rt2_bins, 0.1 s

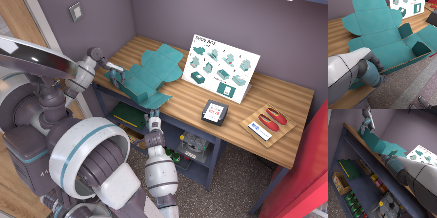R 474 -35 833, 28 18 -94, 77 55 33, 35, tips 72 128 91, 37 177 120, 6 190 125. L 583 353 891, -41 -36 -84, -91 27 32, 0, tips 24 -49 151, 29 -67 152, 6 -70 152. Base. Camera -82 -587 1953, 49 42 -77, 60 -80 -6

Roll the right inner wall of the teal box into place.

0 131 129 140 125 132 138 179 128 128 128 128 128 129 128 128 128 128 128 128 128 128 128 255 128 128 128 128 128 128 128 128 128 128 128 128
